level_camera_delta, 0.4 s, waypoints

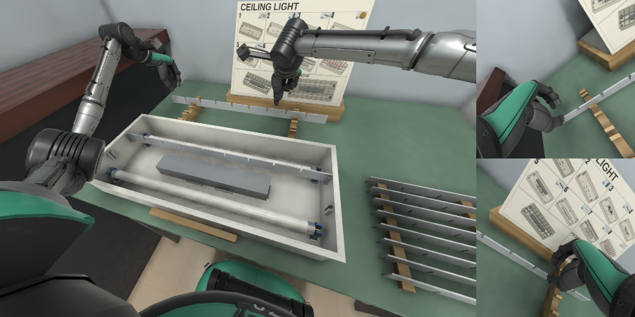R 115 300 490, 2 100 6, 30 -6 95, 20, tips 15 29 125, 24 64 125, 6 64 125, -10 40 66, -22 39 60. L -269 296 613, 2 100 6, -32 6 -95, 20, tips 15 -29 125, 24 -64 125, 6 -64 125, -10 -40 66, -22 -39 60. Base. Head 18 42. Camera 420, -4 78 62, 100 6 0

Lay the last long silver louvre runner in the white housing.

R503545500501500500500t501500500r500500499l500500500 L499547499500499500501t500500500i500500500r500500500l500500500 B500500500 E499500
